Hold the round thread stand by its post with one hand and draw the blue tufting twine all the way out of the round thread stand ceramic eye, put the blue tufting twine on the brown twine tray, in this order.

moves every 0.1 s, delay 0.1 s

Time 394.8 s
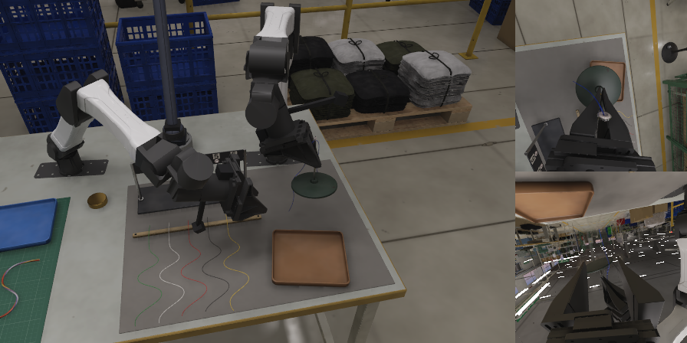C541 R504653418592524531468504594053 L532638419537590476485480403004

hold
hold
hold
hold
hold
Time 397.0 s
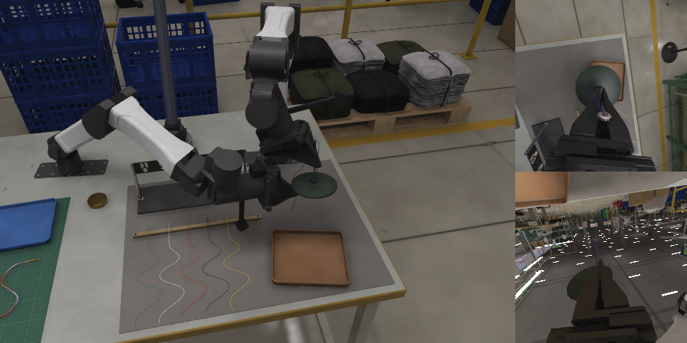C541 R524654427594505534466507594000 L532638419537590476485480403004

R487503497
R476500494500501502500
R465493491499503501500
R459486491499503501500
R455481494498504501500
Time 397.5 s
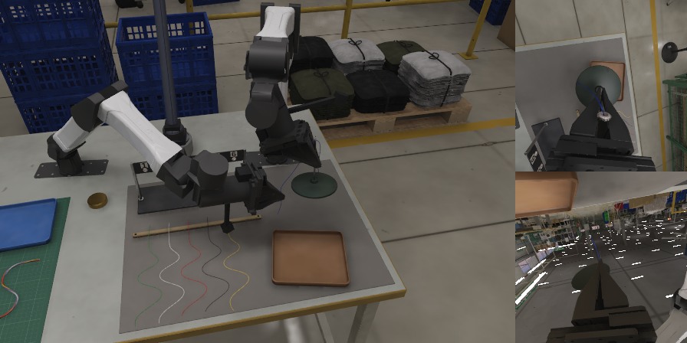C541 R511655425595508531468505595000 L532638419537590476485480403004

R455478498498504501500
R453478500499504502500
R453477498499504503500
R453473497499505503500
R454468497499505503500
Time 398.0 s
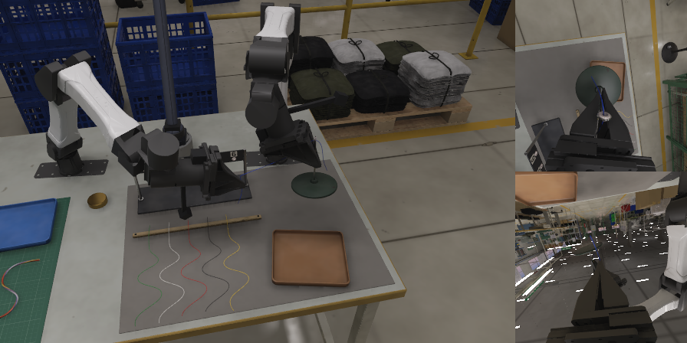C541 R489642422596512523476507597000 L532638419537590476485480403004

R456465497499505503500
R457464498499505503500
R461464498499505503500
R466465497500504503500
R469463495500504503500
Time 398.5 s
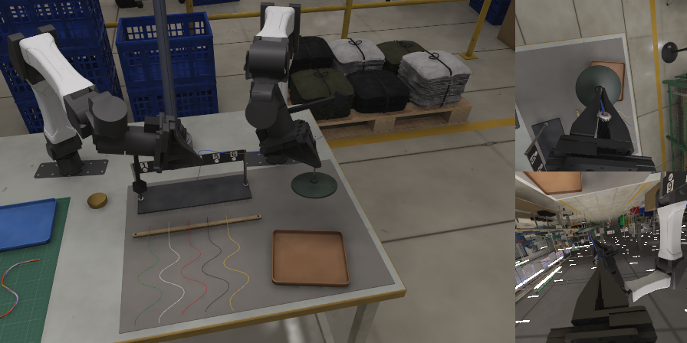C541 R469625420597518515484506598000 L532638419537590476485480403004

R469460496499504502500
R468458499498504502500
R468460503498504501500
R471466505498503501500
R474473506499502501500
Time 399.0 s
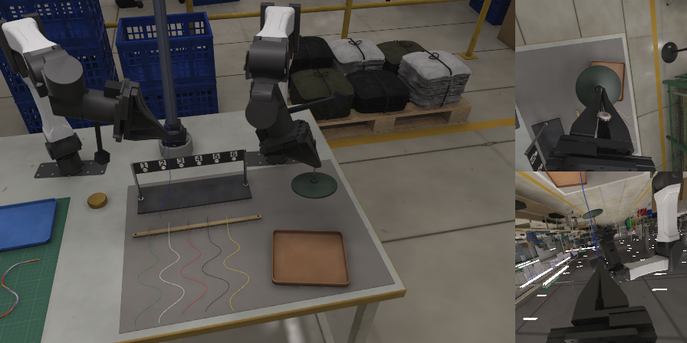C541 R455610420597522508490507599000 L532638419537590476485480403004

R481480505499502501500
R487487505
R493492504
hold
hold
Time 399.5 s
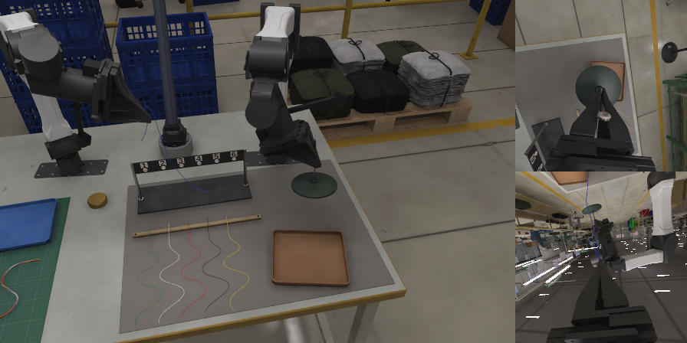C541 R449603421597523506492507599000 L532638419537590476485480403004

hold
hold
hold
hold
hold
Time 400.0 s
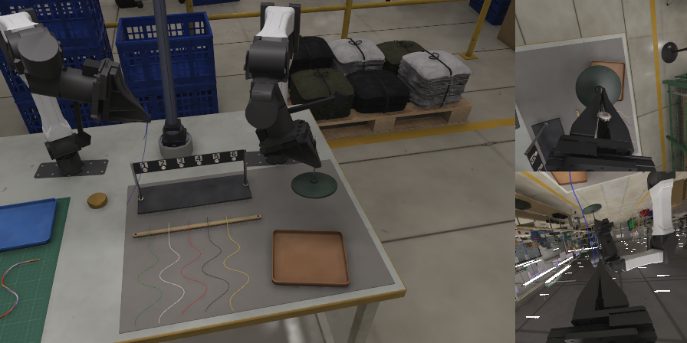C541 R449603421597523506492507599000 L532638419537590476485480403004

hold
hold
hold
hold
hold
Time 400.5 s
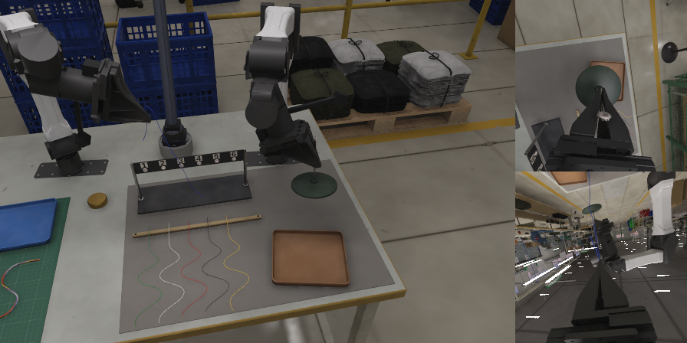C541 R449603421597523506492507599000 L532638419537590476485480403004

hold
hold
hold
hold
hold
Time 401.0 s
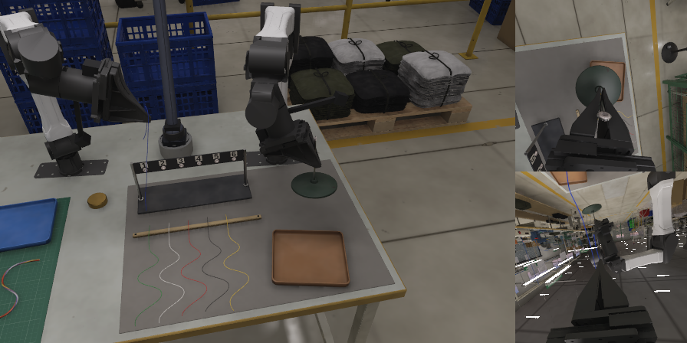C541 R449603421597523506492507599000 L532638419537590476485480403004

hold
hold
hold
hold
hold
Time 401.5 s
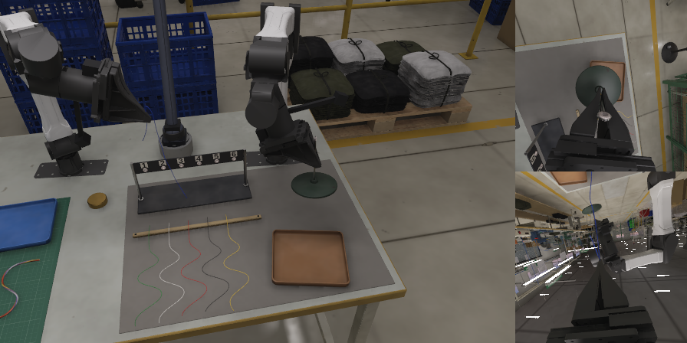C541 R449603421597523506492507599000 L532638419537590476485480403004

hold
hold
hold
hold
hold
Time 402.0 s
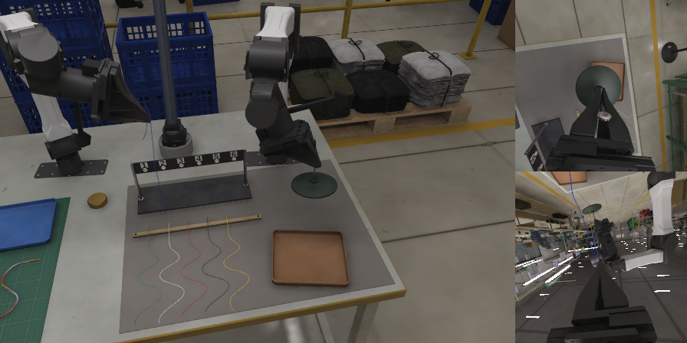C541 R449603421597523506492507599000 L532638419537590476485480403004

hold
hold
hold
hold
hold
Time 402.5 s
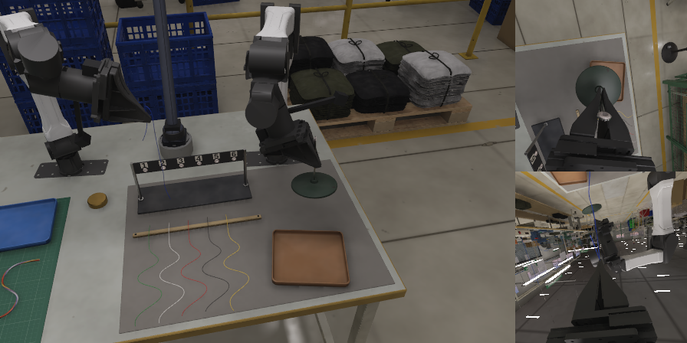C541 R449603421597523506492507599000 L532638419537590476485480403004

hold
hold
hold
hold
hold
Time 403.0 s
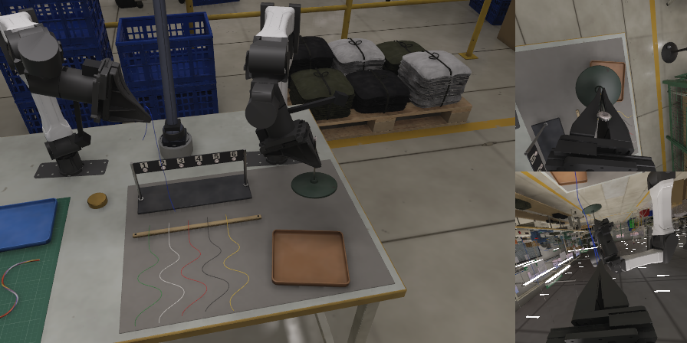C541 R449603421597523506492507599000 L532638419537590476485480403004

hold
hold
hold
hold
hold
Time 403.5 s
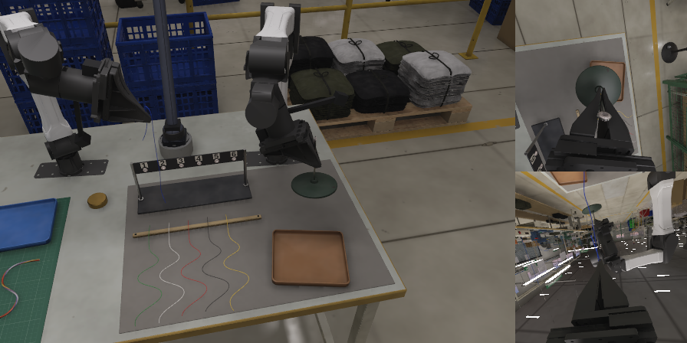C541 R449603421597523506492507599000 L532638419537590476485480403004

hold
hold
hold
hold
hold
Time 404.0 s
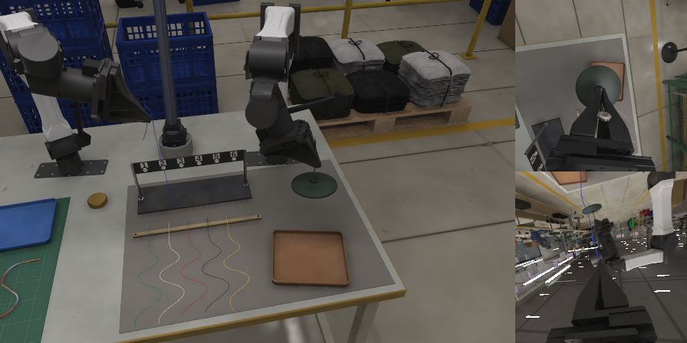C541 R449603421597523506492507599000 L532638419537590476485480403004

hold
hold
hold
hold
hold
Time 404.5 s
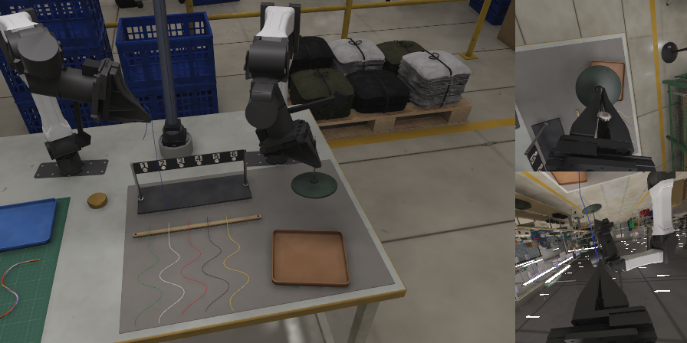C541 R449603421597523506492507599000 L532638419537590476485480403004

hold
hold
hold
hold
hold
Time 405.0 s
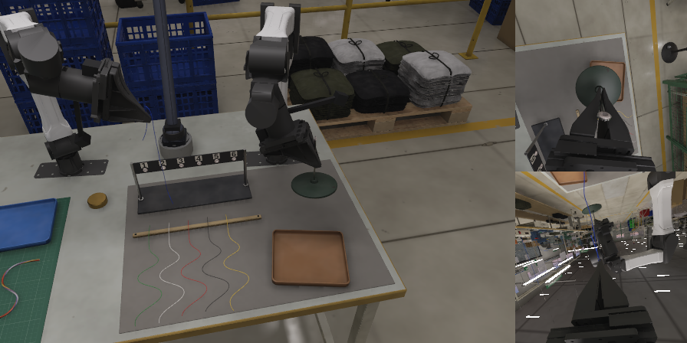C541 R449603421597523506492507599000 L532638419537590476485480403004

hold
hold
hold
hold
hold
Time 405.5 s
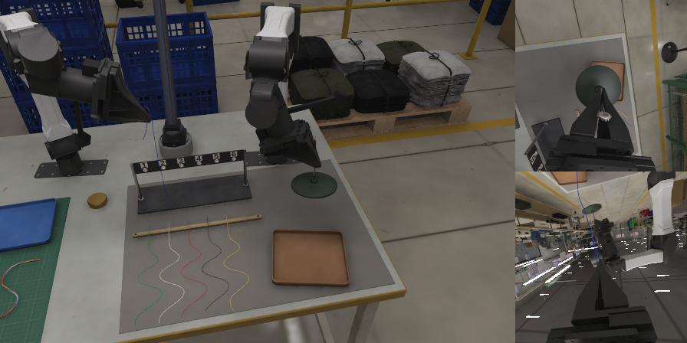C541 R449603421597523506492507599000 L532638419537590476485480403004

hold
hold
hold
hold
hold
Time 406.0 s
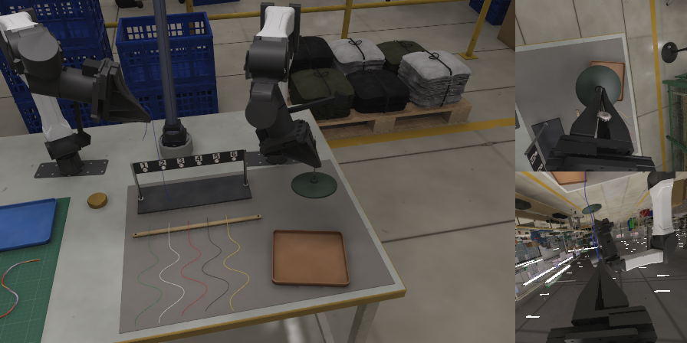C541 R449603421597523506492507599000 L532638419537590476485480403004

hold
hold
hold
hold
hold
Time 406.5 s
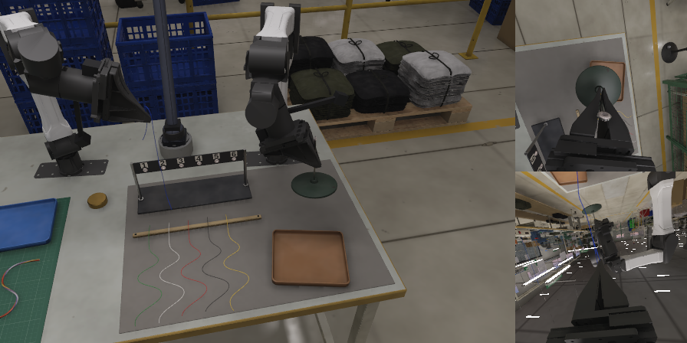C541 R449603421597523506492507599000 L532638419537590476485480403004

R501496499 L508486498493497496500
R505495496 L510491502493493498500
R510493491 L511500508494487500500
R517494489500501499500 L513509514495481502500
R525495488 L513516520496474504500
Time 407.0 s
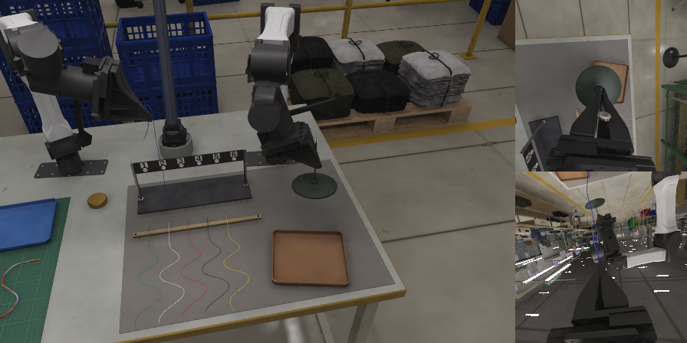C541 R451601419597523506492509599000 L533641422536591480496480402004

R531496487501501499500 L513519524497469506500
R538495486500501498500 L511518526497466506500
R544495486500501497500 L509518527499465505500
R550495486500500496500 L506516525501464504500
R553496486501500495500 L504515524502464503500
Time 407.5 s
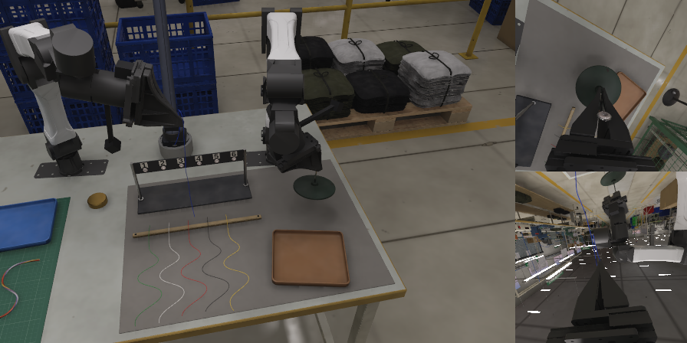C541 R471598412598518504494509599000 L536656437526597503556488418004

R553499489501501495500 L502512522502464503500
R550501493502501496500 L500510522503464502500
R546502497502500496500 L497510525505464502500
R541503500502500496500 L494510530507464501500
R533505503502500497500 L492509535509464501500
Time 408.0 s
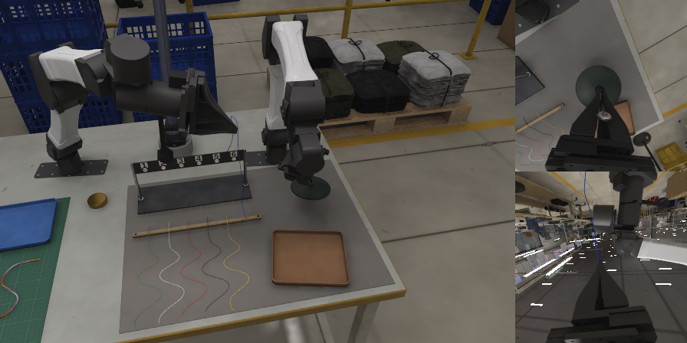C541 R495598409599510503496508600000 L533664448510597520594497466004

R526505504502500498500 L491508536510465501500
R519503503 L490508534510468501500
R513502502501500499500 L490509529510473501500
R507501501 L491511523508480501500
L492512518507486501500
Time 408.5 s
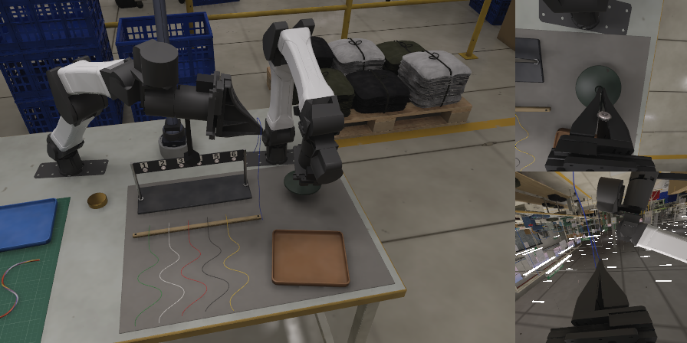C541 R503599410600507504496506600000 L529672459494595532599501516004

L494511514506492501500
R502503501 L497508511505496501500
L498505508
L498503507503499500500
L498501505502499500500
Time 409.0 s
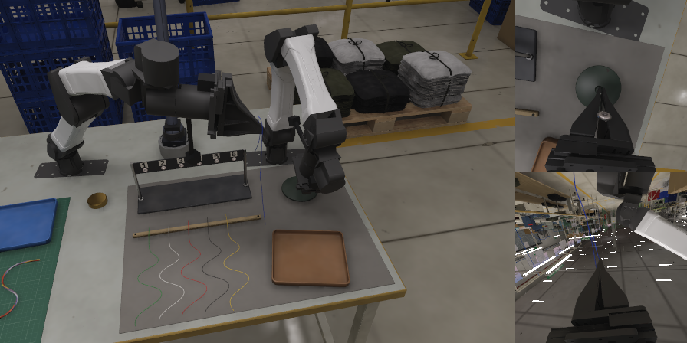C541 R503598410600507504496506600000 L528680460492595532597501523004

L499499504501500501530
hold
L499500503
hold
hold
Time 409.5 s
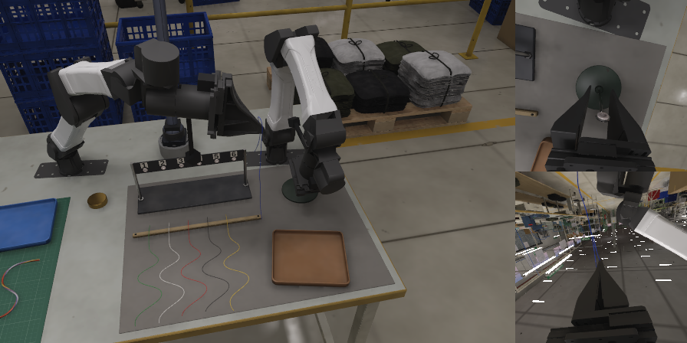C541 R503598410600507504496506600000 L528680460492595531597501523034

hold
hold
hold
hold
hold
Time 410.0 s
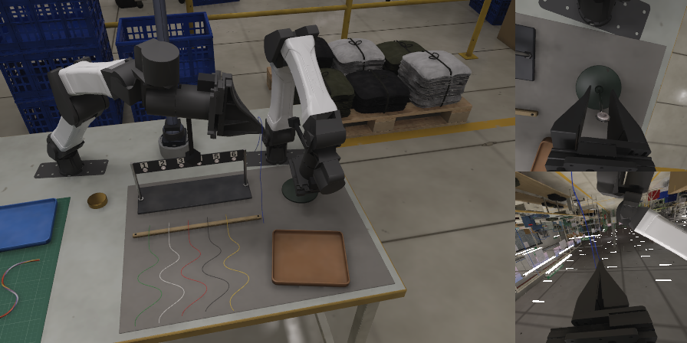C541 R503598410600507504496506600000 L528680460492595531597501523034

hold
hold
hold
L499499503501499500500
L499498499499499500500
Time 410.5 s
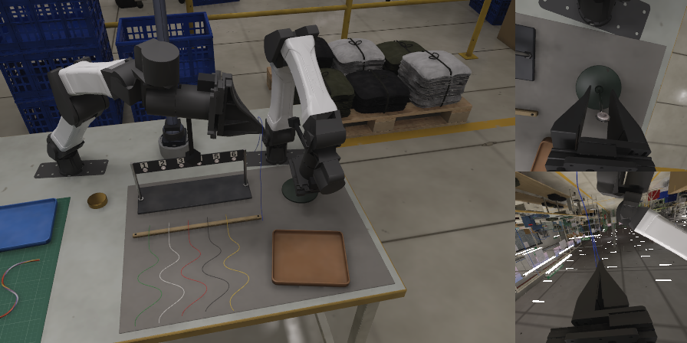C541 R503598410600507504496506600000 L528680460492595531597501523034

L500496492496500499500
L504492483491500497500
L506489474486500496503
L504485469480500496500
L500483469476501497500
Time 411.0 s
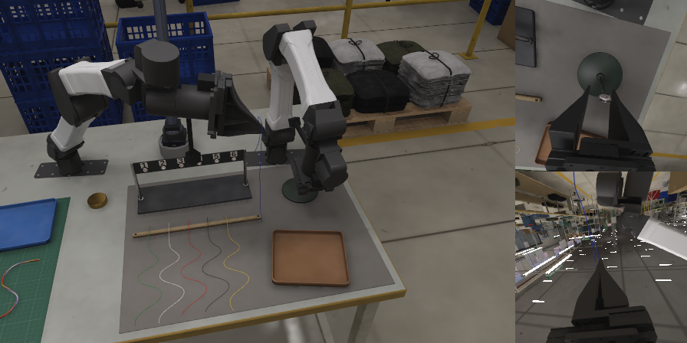C541 R503598410600507504496506600000 L529676451496599515597501523037

L494479471471502499500
L489477474469504500504
L485472476468505501500
L484468478468507502500
L484464477468508502500
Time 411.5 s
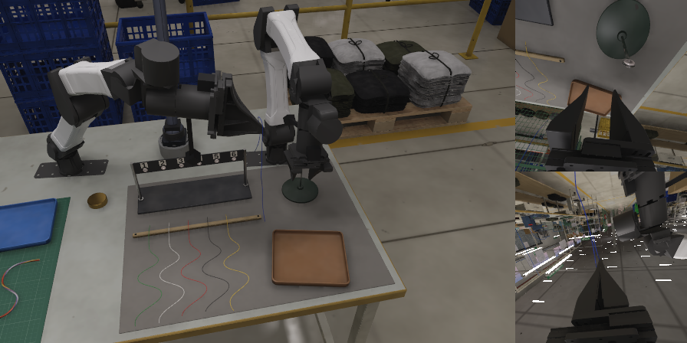C541 R503598410600507504496506600000 L524663438495593463598511513041

L484461476468510502500
L484459476468511501500
L483458476468511500500
L481459474468512499500
L479460471468513498500
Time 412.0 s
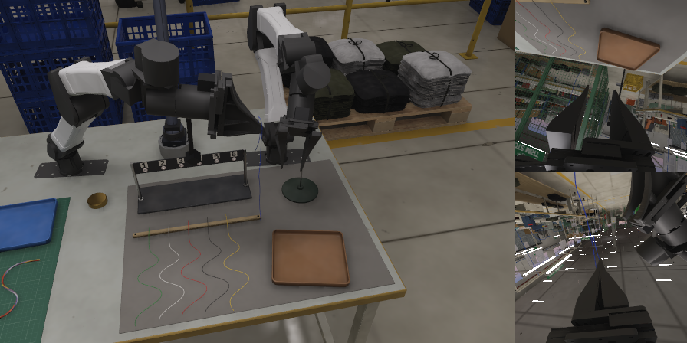C541 R503598410600507504496506600000 L516643425483560422598513488041

L479464472471512498500
L481469476475511499500
L485476484481509499500
L489484491487506499500
L493492497
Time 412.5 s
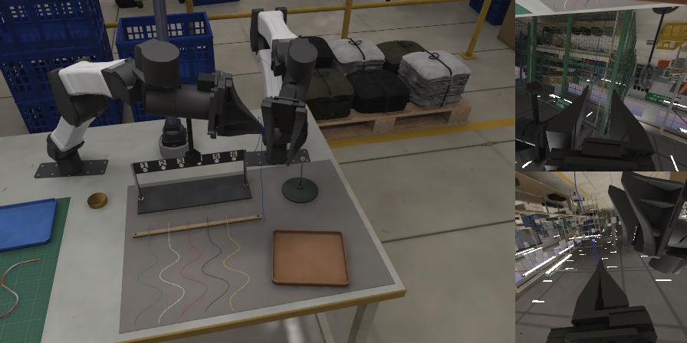C541 R503598410600507504496506600000 L508629415470528409595502469041

L497497499498501500500
hold
hold
hold
hold
hold
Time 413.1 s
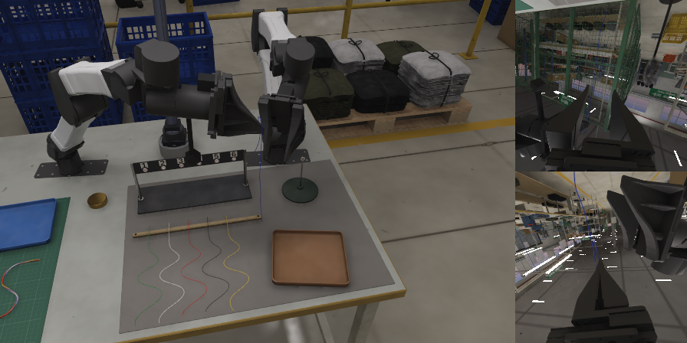C541 R503598410600507504496506600000 L508629415469526409595501469041

hold
hold
hold
hold
hold
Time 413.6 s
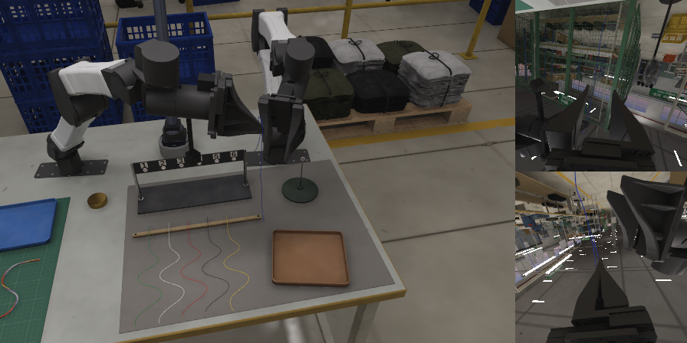C541 R503598410600507504496506600000 L508629415469526409595501469041

hold
hold
L495499496
L490498490500501500496
L485498483
L483498478499500501488
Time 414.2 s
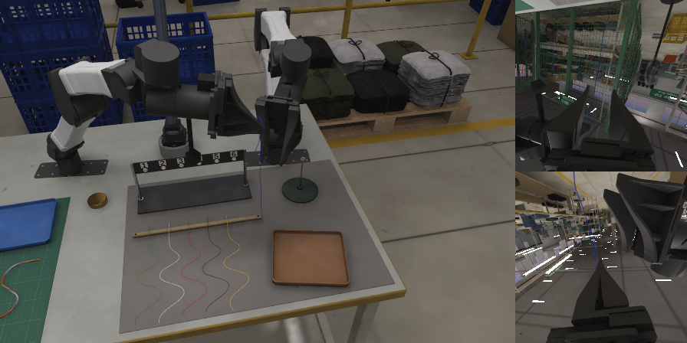C541 R503598410600507504496506600000 L504629411469527409595501468037

L485497475
L488497476499500500496
L492497480
L494498487
L497498493
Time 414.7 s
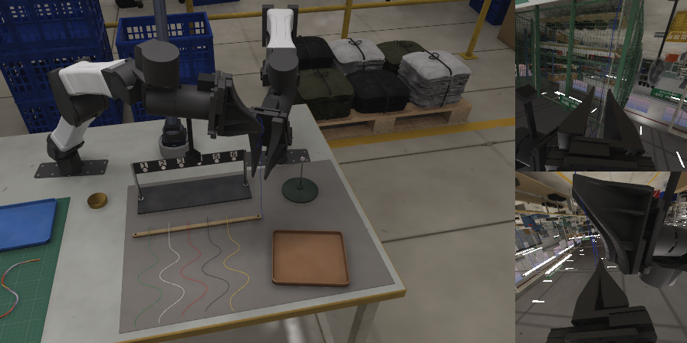C541 R503598410600507504496506600000 L499628402469526409595501468023

hold
hold
L499499499500500501477
hold
L499498499
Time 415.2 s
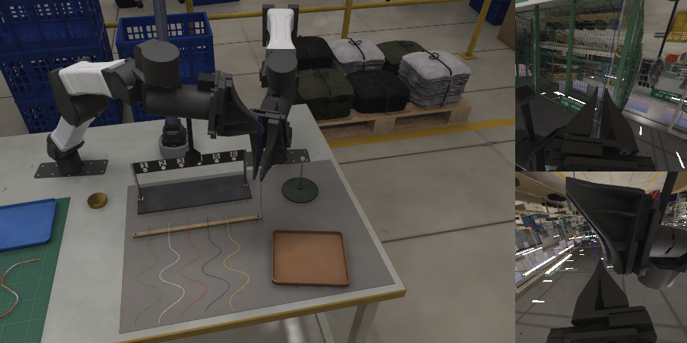C541 R503598410600507504496506600000 L499628401469526409595502468000

hold
hold
hold
hold
hold
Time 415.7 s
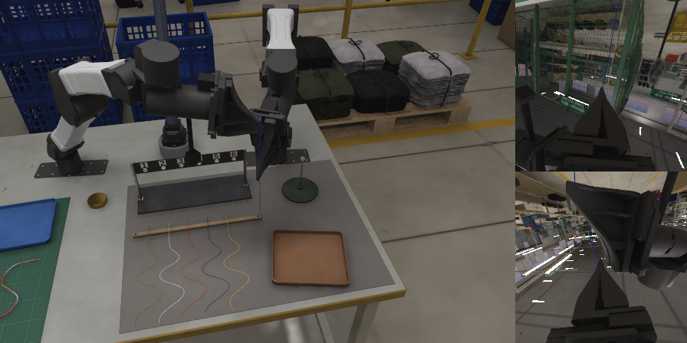C541 R503598410600507504496506600000 L499628401469526409595502468000

hold
hold
hold
hold
hold
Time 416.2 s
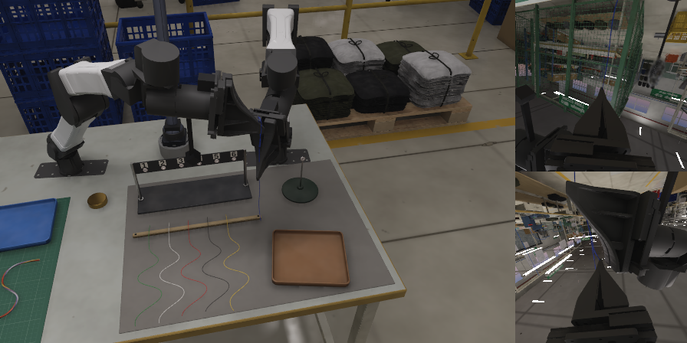C541 R503598410600507504496506600000 L499628401469526409595502468000

hold
hold
R501504500501500501538
hold
hold
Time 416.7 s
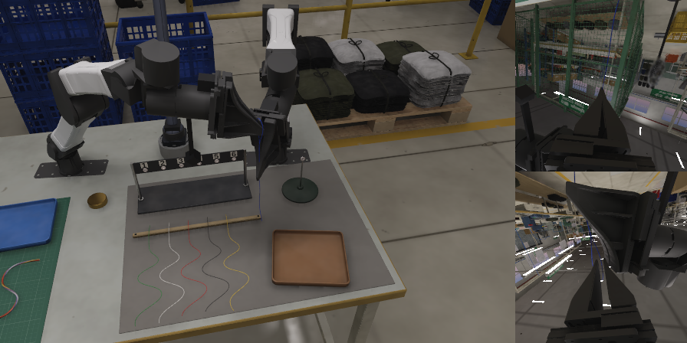C541 R503598409600507502498507600032 L499628401468526409595502468000

hold
hold
R500503507 L503499498500498500500
R494503506 L508499496500495500500
R483503507 L515500494501491500500
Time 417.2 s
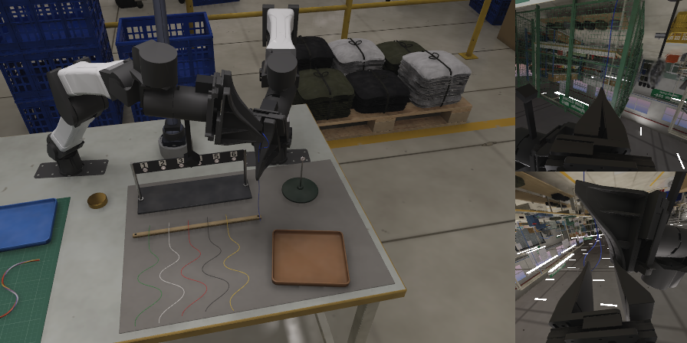C541 R502599408600507501499507600038 L500628401470527408595502470000

R470500510 L522502492502487500500
R457494513500498500500 L530505491502483500500
R451488515 L534509491502481500500
R452490517497499498500 L535513492503481500500
R457497518 L533518493503482500500
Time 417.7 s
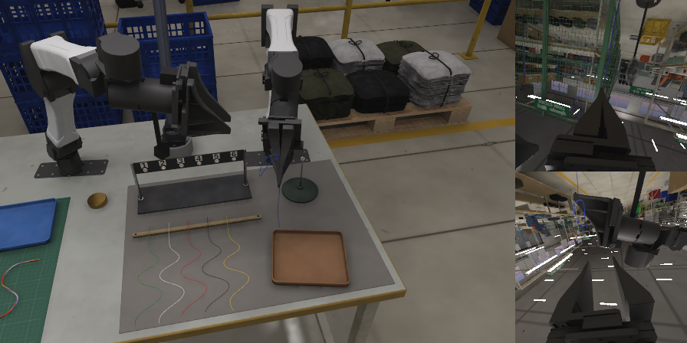C541 R483598413600508503497506600038 L513631397495530405600502495000

R468506516 L531524493504484500500
R479509512 L528530493506487500500
R489508506 L523534494507491501500
L517537495508494501500
L515538496510497501500
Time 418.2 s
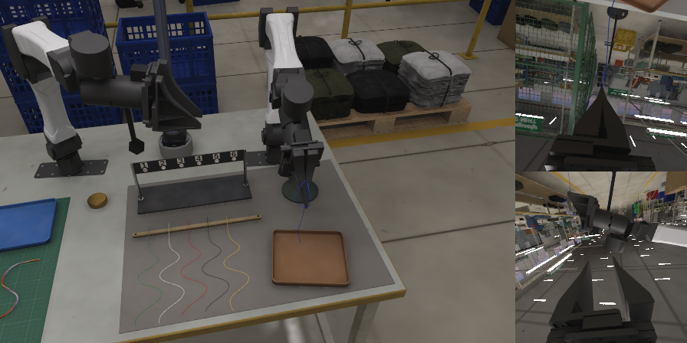C541 R473600418600508503496506600038 L525646394513539409599502515000

L516538496512499501500
R498497501 L517538500514499502500
L516537504515499502500
L513537510516500502500
L509537515515500503500
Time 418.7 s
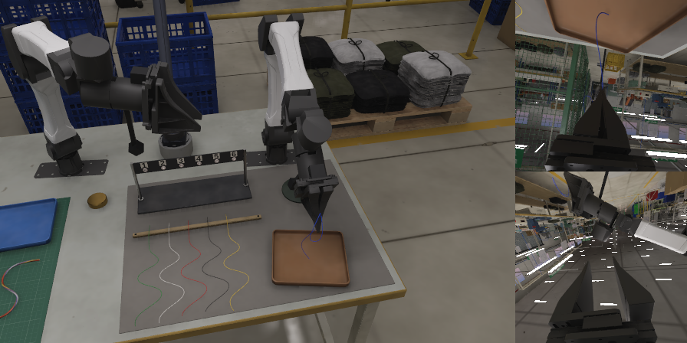C541 R473600418600508503496506600038 L533664395513560421599501517000

L503536518515500503500
L498535518514500503500
L494533518513500503500
L493529517512500502500
L491523514510500502500
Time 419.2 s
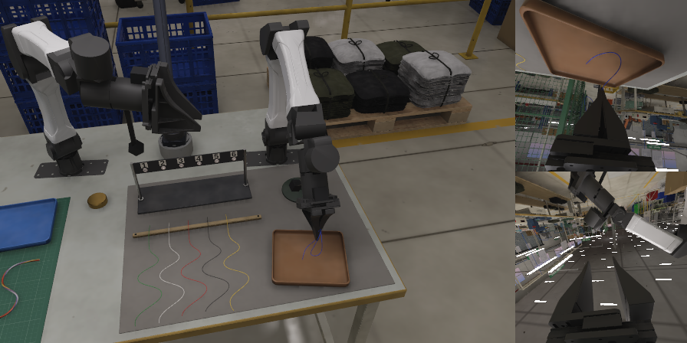C541 R473600418600508503496506600038 L532680403510576436598502518000

L489518510508501501500
L490514507506500501500
L492510505505500500500
L495507503
hold
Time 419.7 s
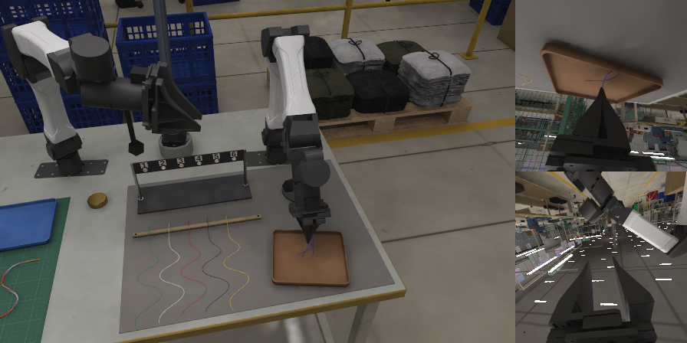C541 R473600418600508503496506600038 L528685406509581443599501517000

hold
hold
hold
hold
hold
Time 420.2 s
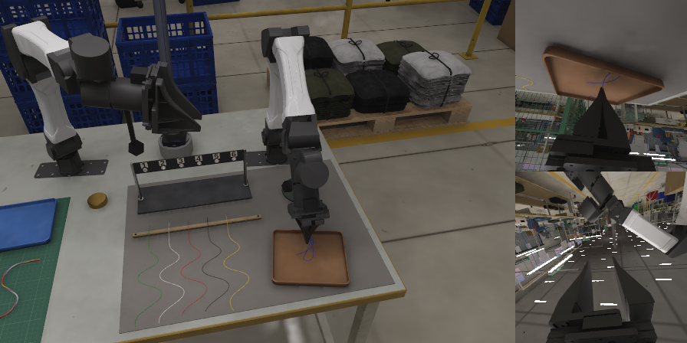C541 R473600418600508503496506600038 L528685406509581443599501517000

hold
hold
hold
hold
hold
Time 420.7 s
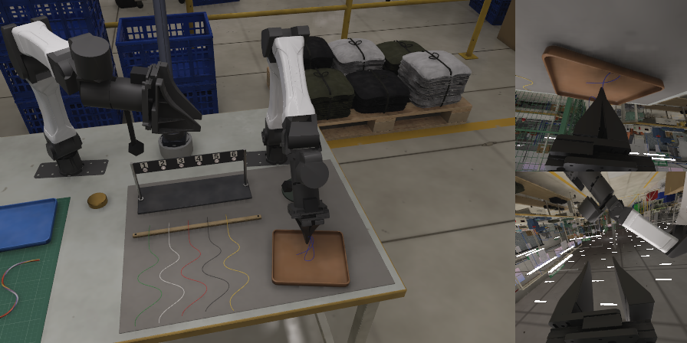C541 R473600418600508503496506600038 L528685406509581443599501517000

hold
hold
hold
hold
hold
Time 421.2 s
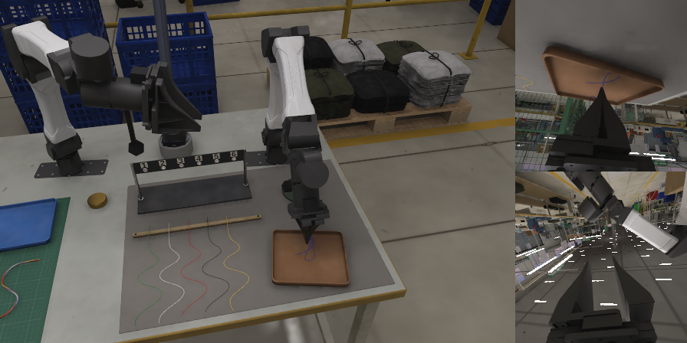C541 R473600418600508503496506600038 L528685406509581443599501517000

hold
hold
hold
L500501501501500501538
hold
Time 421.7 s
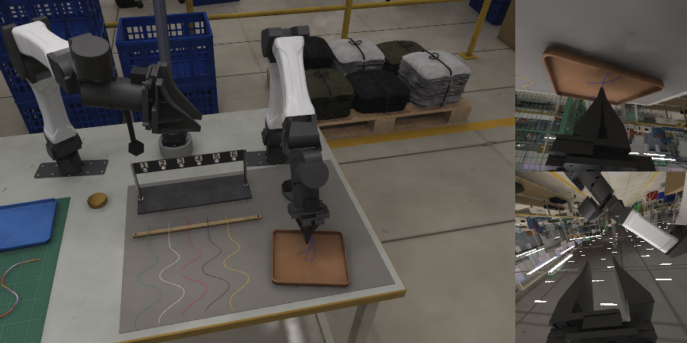C541 R473600418600508503496506600038 L528686406509582443599501517006

hold
hold
hold
L500498501
L500494503
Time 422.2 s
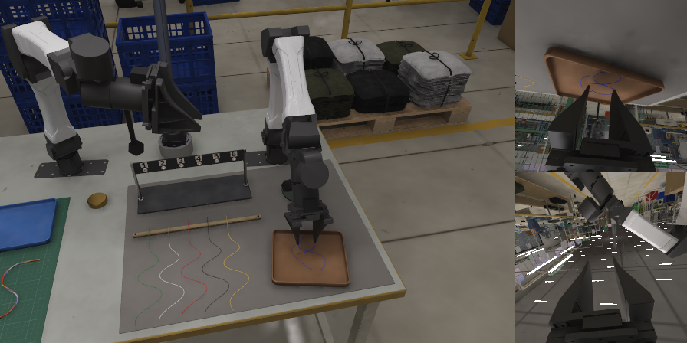C541 R473600418600508503496506600038 L528685407508582443599502517038

L499484506
L498472507
L499458507
L499448508
L498444511
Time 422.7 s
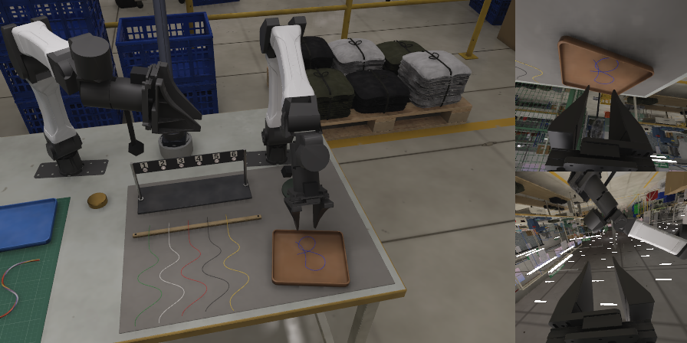C541 R473600418600508503496506600038 L527671410508582443599502517038

L499449515
L498461515500500500500
L499472512
L499483507
hold
